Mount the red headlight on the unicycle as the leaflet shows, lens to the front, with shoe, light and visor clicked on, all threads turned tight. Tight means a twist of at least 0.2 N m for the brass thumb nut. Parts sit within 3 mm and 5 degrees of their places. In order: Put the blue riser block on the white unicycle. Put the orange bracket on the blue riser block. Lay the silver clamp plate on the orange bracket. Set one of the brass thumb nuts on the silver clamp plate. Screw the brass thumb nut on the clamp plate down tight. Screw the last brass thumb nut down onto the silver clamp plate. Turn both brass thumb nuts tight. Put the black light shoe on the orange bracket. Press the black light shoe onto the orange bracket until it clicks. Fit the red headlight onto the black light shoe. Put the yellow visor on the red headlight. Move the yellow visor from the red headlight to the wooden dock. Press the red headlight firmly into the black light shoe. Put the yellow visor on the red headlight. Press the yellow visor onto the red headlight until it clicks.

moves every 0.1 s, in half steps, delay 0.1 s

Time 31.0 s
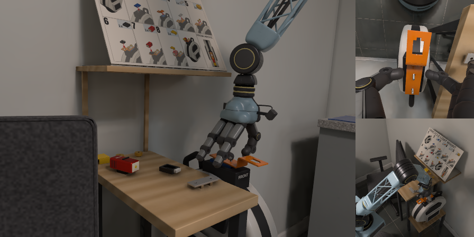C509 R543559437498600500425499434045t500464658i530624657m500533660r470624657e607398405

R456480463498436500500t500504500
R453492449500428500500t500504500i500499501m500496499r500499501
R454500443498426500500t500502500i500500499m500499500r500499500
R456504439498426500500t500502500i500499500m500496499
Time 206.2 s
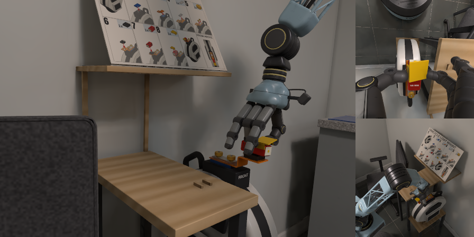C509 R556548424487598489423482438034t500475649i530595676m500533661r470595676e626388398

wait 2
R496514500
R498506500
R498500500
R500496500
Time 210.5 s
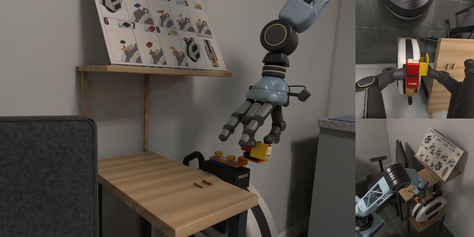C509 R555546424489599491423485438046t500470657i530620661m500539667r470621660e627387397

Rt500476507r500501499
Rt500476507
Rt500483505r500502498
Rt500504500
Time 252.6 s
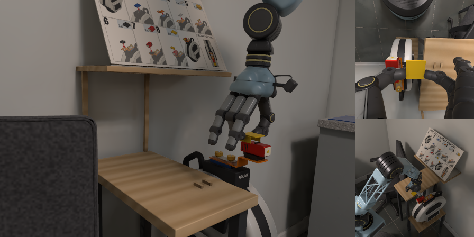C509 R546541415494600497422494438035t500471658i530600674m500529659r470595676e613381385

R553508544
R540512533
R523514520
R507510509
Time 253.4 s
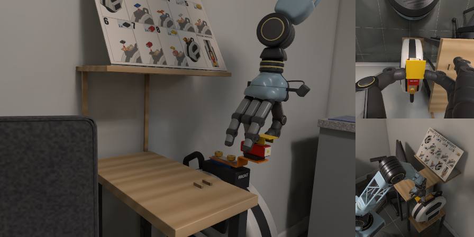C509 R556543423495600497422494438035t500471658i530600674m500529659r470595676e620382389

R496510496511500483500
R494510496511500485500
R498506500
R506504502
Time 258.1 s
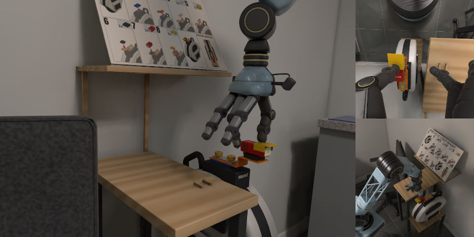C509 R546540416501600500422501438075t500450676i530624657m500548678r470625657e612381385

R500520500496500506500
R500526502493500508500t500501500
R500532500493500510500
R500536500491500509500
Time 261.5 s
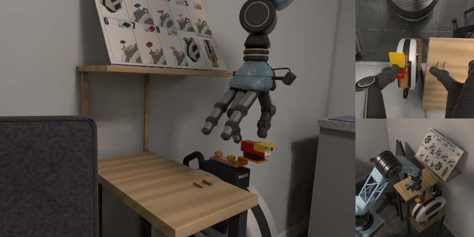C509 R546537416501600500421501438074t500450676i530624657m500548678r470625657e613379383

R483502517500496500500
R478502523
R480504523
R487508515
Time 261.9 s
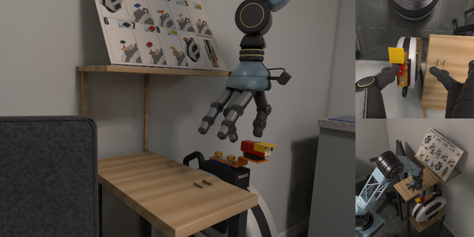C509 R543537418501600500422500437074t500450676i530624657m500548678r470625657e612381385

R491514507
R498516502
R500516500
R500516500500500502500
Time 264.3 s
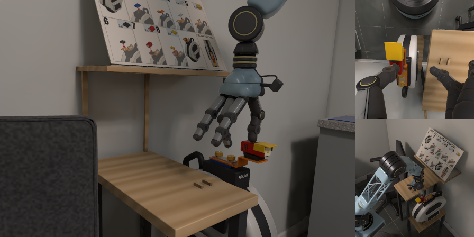C509 R541541421502600501422502437076t500449678i530624657m500548678r470625657e608384388

R507454492t500501498
R515432481498500504500t500503498
R526418470496500506500t500503498
R530412464494500506500
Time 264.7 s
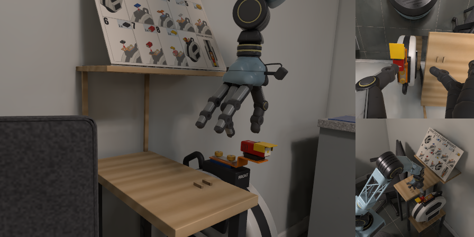C509 R542532419499600500422499437076t500449677i530624657m500548678r470625657e615379383

R530420464494500506500
R522440473
R517460481496500502500
R507480490
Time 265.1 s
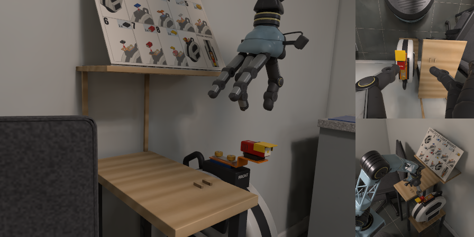C509 R548516412495600497422494437074t500450676i530624657m500548678r470625657e624370367

hold
hold
hold
hold
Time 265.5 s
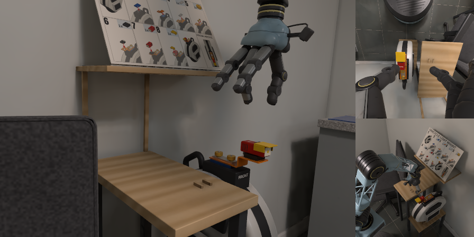C509 R549513411495600496422493437074t500450676i530624657m500548678r470625657e626369364

hold
hold
hold
hold
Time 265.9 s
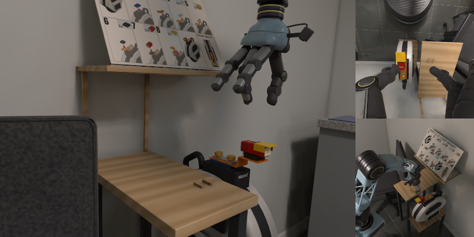C509 R549513411495600496422493437074t500450676i530624657m500548678r470625657e626369364

hold
hold
hold
hold
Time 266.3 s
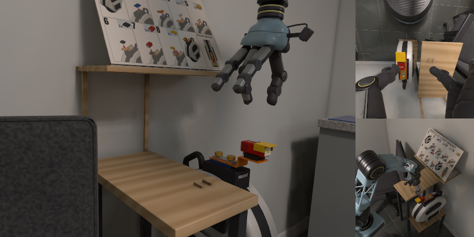C509 R549513411495600496422493437074t500450676i530624657m500548678r470625657e626369364

done
